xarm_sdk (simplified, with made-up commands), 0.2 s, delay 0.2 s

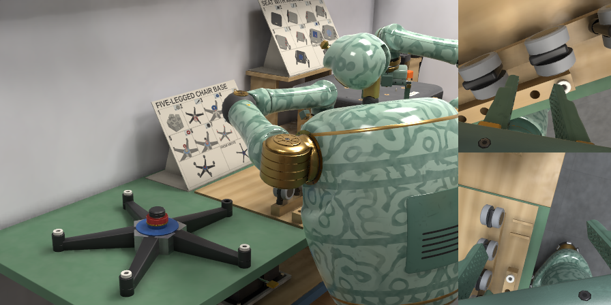R 477 -330 273, 18 -15 -97, -64 -77 0, 110. L 467 -92 117, 0 1 -100, -19 -98 -1, 36. Base. Camera -994 944 758, 84 -43 -32, -45 -89 0
right.set_servo_cartesian([477.0, -329.9, 273.5, -179.9, -13.3, -39.8])
right.set_gripper_position(850)
left.set_servo_cartesian([466.7, -92.4, 117.0, -179.5, 0.0, -11.2])
left.set_gripper_position(277)
base.move(0.0, 0.0, 0.0)

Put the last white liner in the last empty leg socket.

right.set_servo_cartesian([476.9, -329.7, 273.6, -179.9, -13.2, -39.8])
left.set_servo_cartesian([447.8, -141.3, 101.8, -180.0, -0.3, -18.7])
base.move(0.1, 0.1, 0.0)
